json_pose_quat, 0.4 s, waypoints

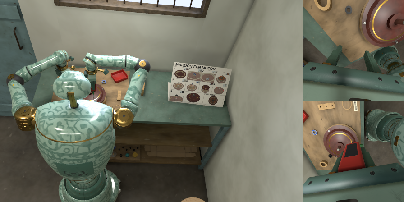R 393 -61 275, 1 0 -100, -100 -7 -1, 42. L 499 129 195, 1 0 -100, -76 -65 -1, 62. Base. Camera -710 -195 1547, 60 -14 -79, -8 -99 11
{"right": {"position": [0.393, -0.061, 0.275], "rotation": [0.003, -0.733, 0.681, -0.001], "gripper": 0.042}, "left": {"position": [0.499, 0.129, 0.195], "rotation": [0.003, -0.909, 0.417, -0.003], "gripper": 0.062}, "base": [0.000, 0.000, 0.000]}

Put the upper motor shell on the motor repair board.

{"right": {"position": [0.445, -0.203, 0.294], "rotation": [0.004, -0.774, 0.633, -0.003], "gripper": 0.032}, "left": {"position": [0.479, -0.011, 0.184], "rotation": [0.001, -0.909, 0.417, -0.004]}}
